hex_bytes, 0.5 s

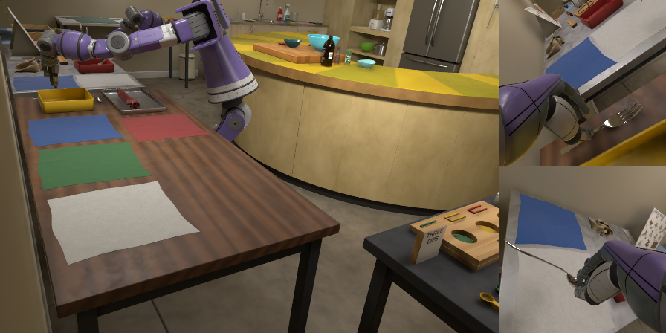R -673 379 2129, 0 100 0, -99 0 13, 0, tips 15 39 124, 23 54 125, 7 54 125, -10 43 56. L -831 466 1766, 0 100 0, 51 0 -86, 23, tips 15 -28 125, 24 -65 125, 6 -65 125, -10 -40 66. Base. Camera 1409, 3 41 91, 100 -8 0

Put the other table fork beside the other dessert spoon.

800800808800800800FFF8008008008008008008008008008008008008217E7813800800800C38800800800800800800800800800800800800800800800
